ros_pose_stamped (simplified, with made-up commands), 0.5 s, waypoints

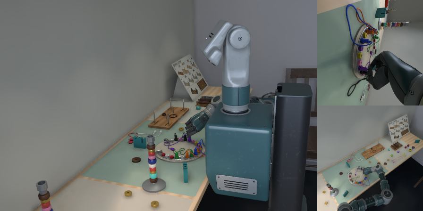R 359 -570 46, 74 -8 -66, 10 99 -1, 0, tips 17 40 107, 19 49 108, 7 45 63, -10 43 56, -22 42 51. Base. Camera -62 842 699, 35 -88 -32, -93 -35 -6
pose: {position: {x: 0.3585, y: -0.5702, z: 0.0456}, orientation: {x: 0.046, y: 0.911, z: -0.024, w: 0.410}}
gripper: {position: 0.0000}
thumb: {thumb_x: 0.0168, thumb_y: 0.0395, thumb_z: 0.1068}
index: {index_x: 0.0194, index_y: 0.0490, index_z: 0.1078}
middle: {middle_x: 0.0068, middle_y: 0.0446, middle_z: 0.0628}
ring: {ring_x: -0.0099, ring_y: 0.0433, ring_z: 0.0562}
little: {little_x: -0.0218, little_y: 0.0416, little_z: 0.0512}
base: {forward: 0.0000, left: 0.0000, turn_left: 0.000}

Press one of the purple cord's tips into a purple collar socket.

pose: {position: {x: 0.3580, y: -0.5703, z: 0.0473}, orientation: {x: 0.047, y: 0.910, z: -0.023, w: 0.411}}
gripper: {position: 0.0004}
thumb: {thumb_x: 0.0209, thumb_y: 0.0586, thumb_z: 0.0939}
index: {index_x: 0.0235, index_y: 0.0340, index_z: 0.0939}
middle: {middle_x: 0.0068, middle_y: 0.0445, middle_z: 0.0650}
ring: {ring_x: -0.0099, ring_y: 0.0422, ring_z: 0.0574}
little: {little_x: -0.0221, little_y: 0.0415, little_z: 0.0513}
base: {forward: 0.0000, left: 0.0000, turn_left: 0.001}
